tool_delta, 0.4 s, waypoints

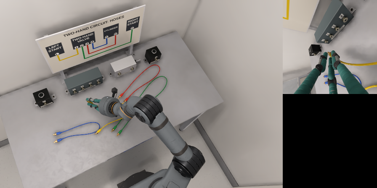R -149 1214 463, -67 63 39, 71 39 59, 17. Camera 1326, 10 91 39, 99 -11 0

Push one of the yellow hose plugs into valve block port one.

R513481557469518528483
